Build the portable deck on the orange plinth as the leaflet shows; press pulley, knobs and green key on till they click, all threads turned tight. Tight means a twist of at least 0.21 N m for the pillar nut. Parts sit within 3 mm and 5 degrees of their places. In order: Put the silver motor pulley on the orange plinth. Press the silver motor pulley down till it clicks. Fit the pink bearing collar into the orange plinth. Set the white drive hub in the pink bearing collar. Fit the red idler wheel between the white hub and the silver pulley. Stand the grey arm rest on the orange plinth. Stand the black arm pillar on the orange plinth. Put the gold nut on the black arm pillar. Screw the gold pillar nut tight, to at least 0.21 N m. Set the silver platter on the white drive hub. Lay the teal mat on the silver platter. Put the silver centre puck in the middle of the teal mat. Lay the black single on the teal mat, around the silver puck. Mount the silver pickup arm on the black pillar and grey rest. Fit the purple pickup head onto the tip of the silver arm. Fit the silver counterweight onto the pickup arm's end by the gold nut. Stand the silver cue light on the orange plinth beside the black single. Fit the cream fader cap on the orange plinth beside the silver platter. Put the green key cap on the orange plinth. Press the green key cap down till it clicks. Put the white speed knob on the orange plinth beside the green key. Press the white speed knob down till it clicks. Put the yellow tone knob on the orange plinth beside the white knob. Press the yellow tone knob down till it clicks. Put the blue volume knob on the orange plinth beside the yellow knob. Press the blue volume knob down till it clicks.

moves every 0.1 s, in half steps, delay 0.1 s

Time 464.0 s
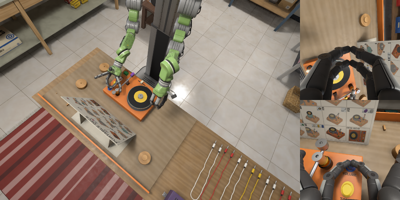C564 R451751398461557428412501548126t518402631i518604628m482508646r482494646e490725519 L530712347486591460427463442000t519507646i518494646m482493646r482506646e559694436

hold
R500494503
hold
hold
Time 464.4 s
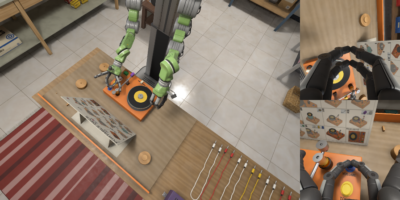C564 R451750398461557428412500548126t518402631i518604628m482508646r482495646e490725519 L530712347486591460427463442000t519507646i518494646m482493646r482506646e559693436

R500478503
R497456506501500499500
R483444514507502496500
R470448521511504492500 Lm500504499
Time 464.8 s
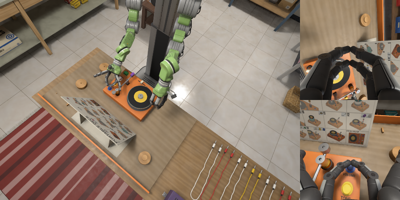C564 R451746398461557428412500548126t518402631i518604628m482508646r482495646e490725518 L530712347486591460427463442000t519507646i518494646m482493646r482506646e559693436

R477464517510502493500
R490486510
hold
Lm500504498
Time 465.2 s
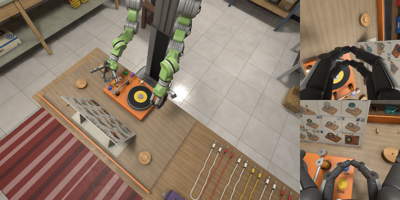C564 R447739401462563432413501549126t518402631i518604628m482508646r482495646e489724515 L530712347486591460427463442000t519507646i518494646m482493646r482506646e559693436

R494498506501502499500t500510508i500477514m500519503r500483503 Lt500499499i500503499m500503499r500497499
R467494524510504493500t500535516i500459519m500549501r500446501 Lt500510501i500491501m500492501r500509501
R435488545520508486500t500531514i500467516m500555500r500442500 Lt500531503i500469503m500470503r500530503
R417484558525510483500t500517507i500485506m500546497r500451497 Lt500540501i500455501m500457501r500543501
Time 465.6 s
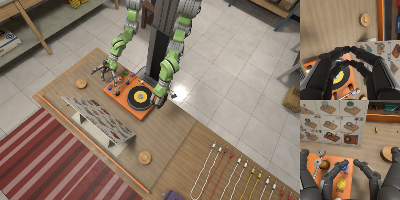C564 R445739403462565434414501550126t518413639i518585640m482524649r482479649e488724514 L530712347486591460427463442000t519509646i518493646m482493646r482507646e559693436

R415486559527510482500 Lt500534499i500462499m500463499r500537499
R418486557528510483500r500489498
R422488555527510484500t500499500 Lr500509498
R431488550524510487500 Li500498499m500497499
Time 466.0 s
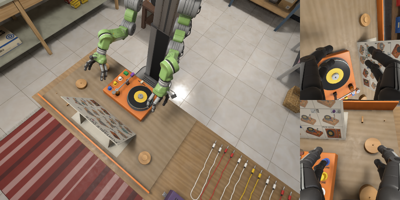C564 R428737414468580449417502556124t518430646i518570646m482569647r482432647e480720508 L529712347486591460427463442083t519550647i518451648m482452647r482548647e559693436

R439490544520510489500 Lt500499500
R451490535517508492500 Lt500499500r500499500
R460492528514506492500 Lr500499500
R477494517 Lt500499500i500501500m500501500
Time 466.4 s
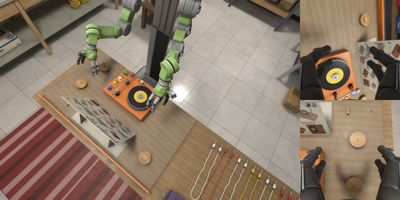C564 R415735424472589463421501561124t518430646i518570646m482570646r482431646e472716503 L530712347486591460427463442086t519551646i518449647m482449646r482551646e559693436

R492498508504502499500
R500500503501500501500
hold
hold
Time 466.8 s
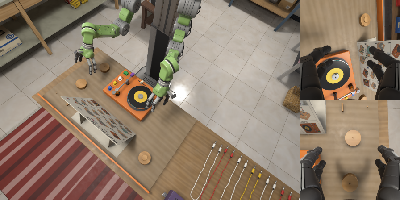C564 R412735426474591467422500562124t518430646i518570646m482570646r482431646e470714501 L529712347486591460427463442084t519550646i518450647m482450646r482550646e559693436

hold
R500498503
hold
hold
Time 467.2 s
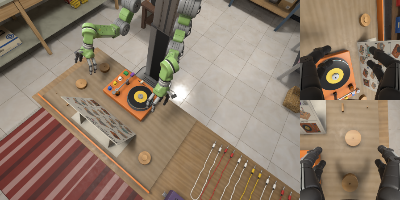C564 R412735426473591467422500562124t518430646i518570646m482570646r482431646e470714501 L530712347486591460427463442084t519550646i518450647m482450646r482550646e559693436

hold
hold
hold
hold
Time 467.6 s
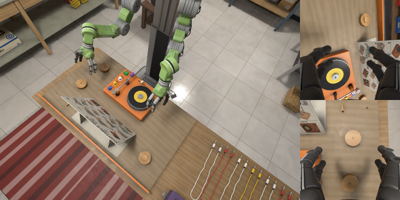C564 R412735426473591467422500562124t518430646i518570646m482570646r482431646e470714501 L529712347486591460427463442084t519550646i518450647m482450646r482550646e559693436

done
